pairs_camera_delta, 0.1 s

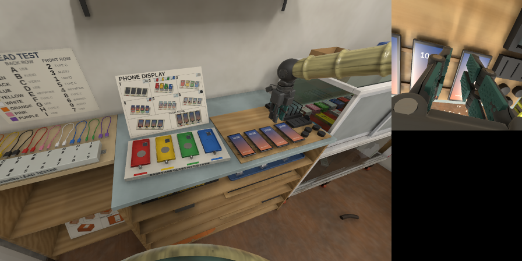R 402 -70 780, 13 73 67, 95 -29 14, 26. Base. Camera 1391, 0 -76 -65

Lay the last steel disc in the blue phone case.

position x=+57 y=-11 z=+14 rotation rx=-0.5 ry=-1.4 rz=+0.9 | base forward=+0 left=+0 turn_left=+0.0
